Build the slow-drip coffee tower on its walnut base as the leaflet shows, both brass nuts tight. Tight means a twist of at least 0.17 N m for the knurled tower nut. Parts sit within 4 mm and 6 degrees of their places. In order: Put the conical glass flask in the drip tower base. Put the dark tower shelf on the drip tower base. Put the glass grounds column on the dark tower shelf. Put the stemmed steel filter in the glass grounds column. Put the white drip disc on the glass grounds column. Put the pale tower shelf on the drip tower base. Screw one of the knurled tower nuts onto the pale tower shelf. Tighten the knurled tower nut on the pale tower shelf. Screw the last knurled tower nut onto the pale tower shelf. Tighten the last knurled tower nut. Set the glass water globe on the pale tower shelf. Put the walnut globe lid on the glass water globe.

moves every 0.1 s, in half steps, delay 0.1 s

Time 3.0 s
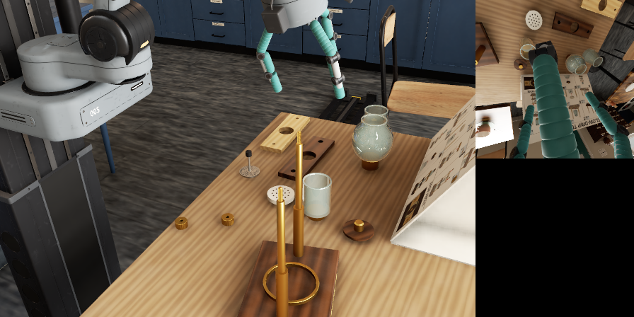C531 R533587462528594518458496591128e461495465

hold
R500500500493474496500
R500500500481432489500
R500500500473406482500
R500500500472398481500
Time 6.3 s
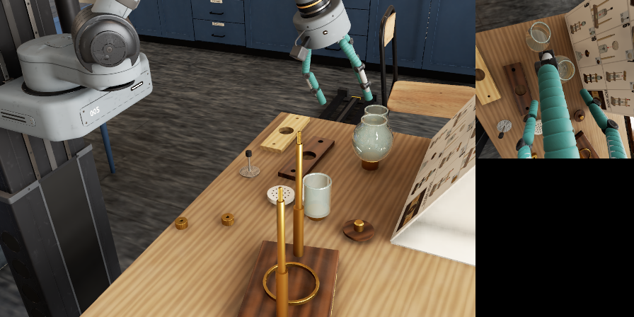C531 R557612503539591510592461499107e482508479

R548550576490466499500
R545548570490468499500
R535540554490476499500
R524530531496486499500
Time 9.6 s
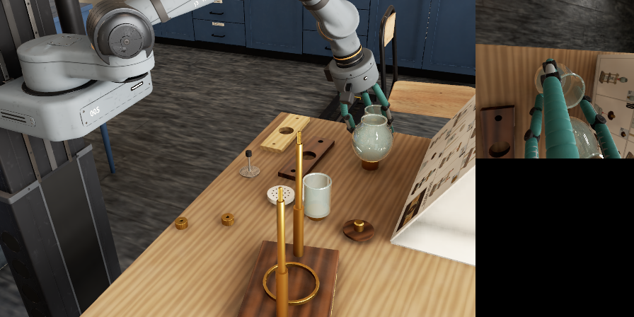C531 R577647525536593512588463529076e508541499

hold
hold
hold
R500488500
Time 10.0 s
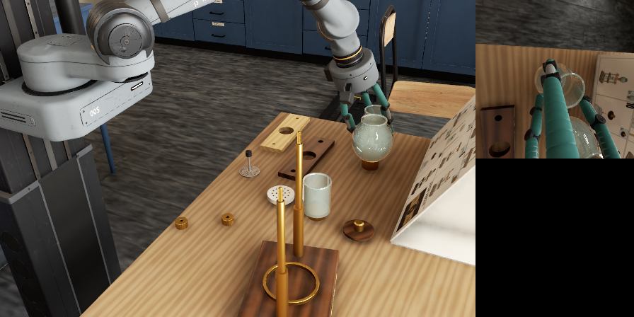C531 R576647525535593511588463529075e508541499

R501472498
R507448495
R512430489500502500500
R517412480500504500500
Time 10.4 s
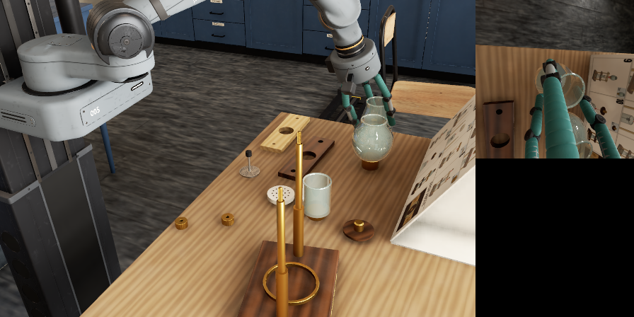C531 R577639524536593512588463529075e507537498

R518404470500506500500
R507404458500506500500
R495408448500506500500
R475418437500506500500
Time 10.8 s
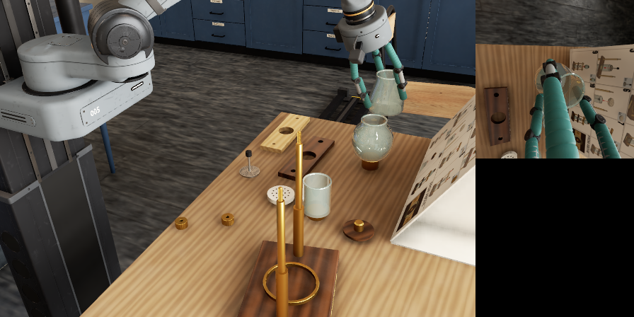C531 R580618517536593510589462525075e503527493

R459434428500506500500
R443454425500504500500
R433472424500504503500
R426486426500506503500
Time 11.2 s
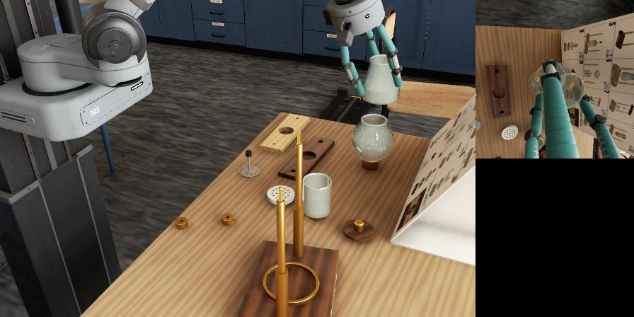C531 R570606502538592509590461522075e492514482

R422496425500506503500
R418504427499504502500
R418508427500504503500
R418512427500506503500
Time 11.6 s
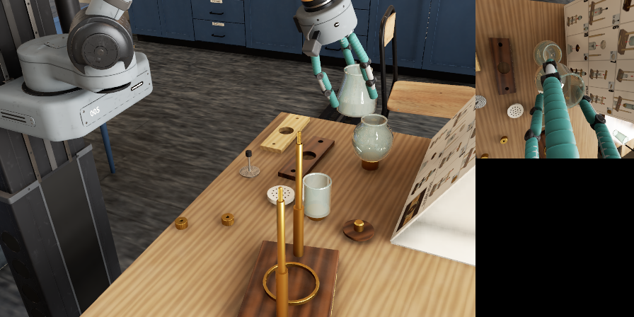C531 R553605486538592507590461519075e479505471

R419516428500506503500
R421520430500506503500
R421520430
R422522428500504503500
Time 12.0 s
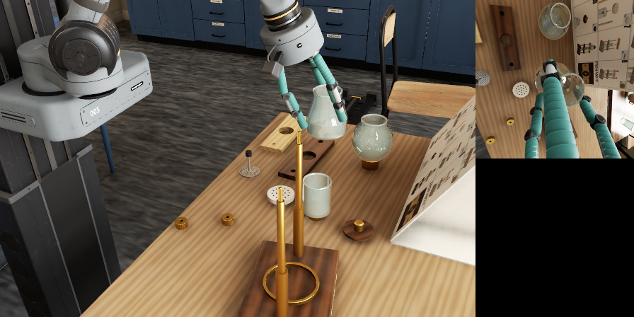C531 R536609470538593506591462514075e467501461

R422524428499506502500
R423526426500506500500
R428526425502506501500
R430526422502504501500
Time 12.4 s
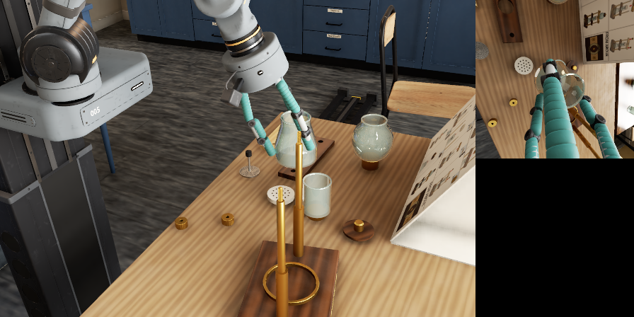C531 R519614454538592504592462511075e456499452

R434528420502504501500
R442528416502504501500
R452528412
R466530405500502500500
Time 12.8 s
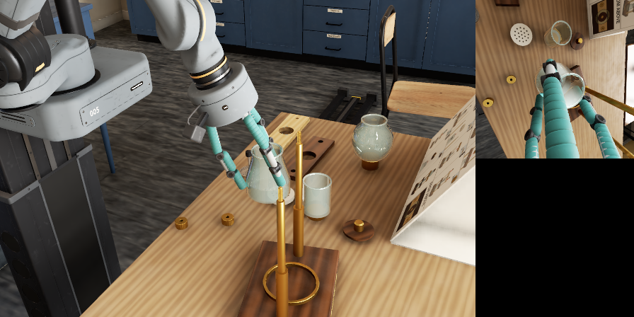C531 R506621436537593504593463508075e444505441

R481530399
R505528399
R526528402
R543532413
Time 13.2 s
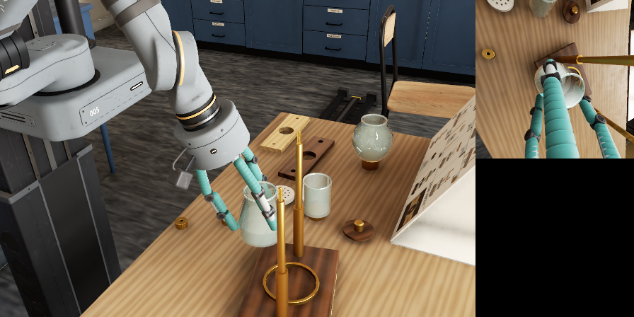C531 R504627415537593504593463507075e441513430

R550532432
R538530459
R520526483e513534490
R505514497
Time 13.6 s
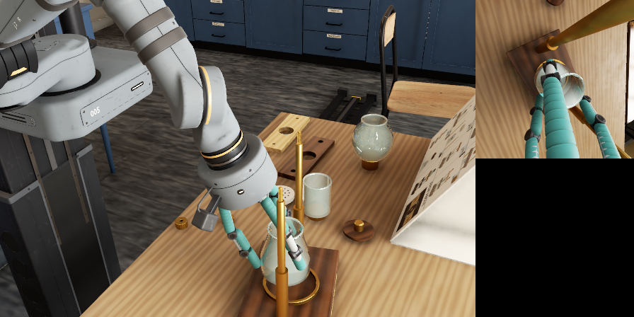C531 R513634402537593504593463507075e449522419

hold
hold
hold
hold
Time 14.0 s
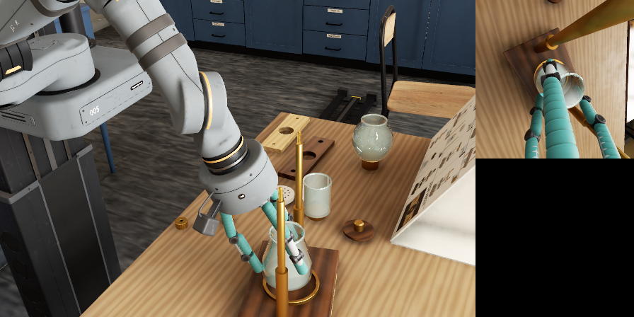C531 R513635402537593503592463507075e449525420

hold
R505508497
R511518493
R511520493497500500500
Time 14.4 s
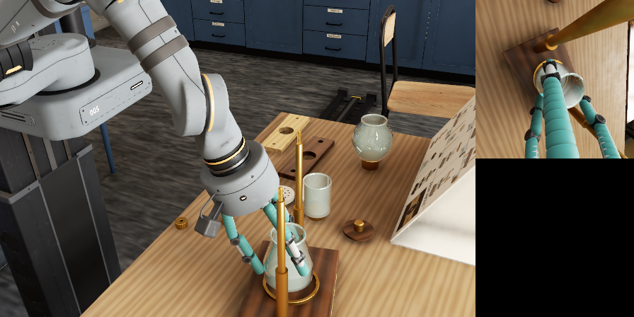C531 R514637401537593503593463507075e450526419

R504518495
R500514500
R500512500
hold
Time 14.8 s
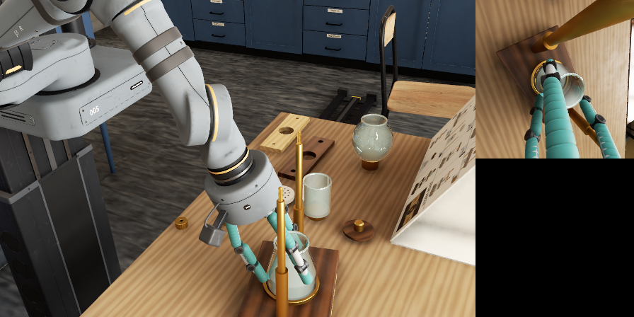C531 R514640401538593502592462508075e451529419

hold
R500506500
R503502500
hold
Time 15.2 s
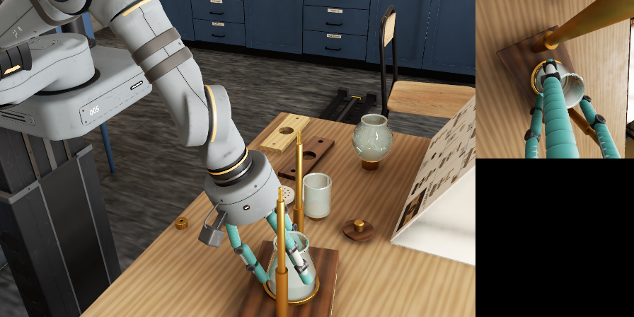C531 R514640401538593502592462508075e451529419

R504502498
R506502500
R504502501
R505504504
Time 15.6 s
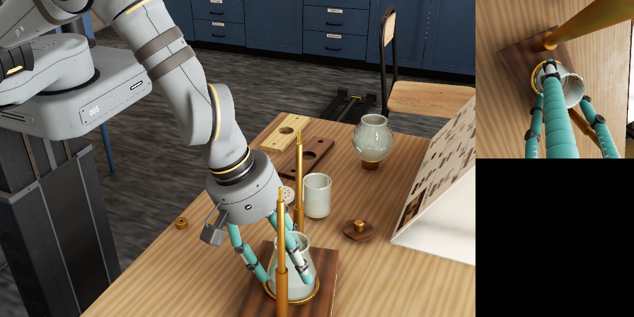C531 R515639401537593502593463508075e452528418

R502504504
hold
R499502504
R497502503
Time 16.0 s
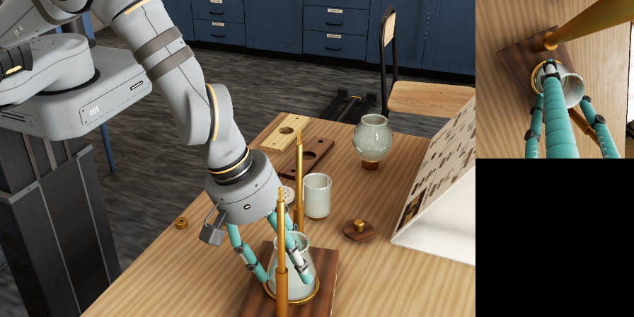C531 R514640401537593501592463507075e451528419

hold
R496502499
R497502497
R498502496
